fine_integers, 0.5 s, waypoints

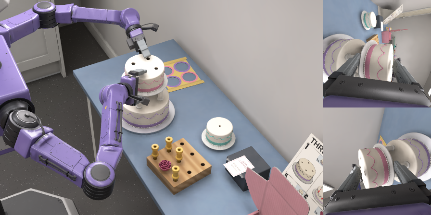R 544 -91 219, 74 51 -44, -28 -36 -89, 94. L 630 33 218, -2 -93 -37, -27 -36 90, 94. Base. Camera -41 -1410 1474, 33 65 -69, 89 -45 1
54426,-9083,21897,-19219,8400,-6853,9400,63004,3264,21806,19386,-2773,1551,9400,0,0,0

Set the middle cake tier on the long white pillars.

53889,-9262,21697,-19056,8310,-6959,9400,62377,2460,21406,19258,-2784,1497,9400,0,1,0
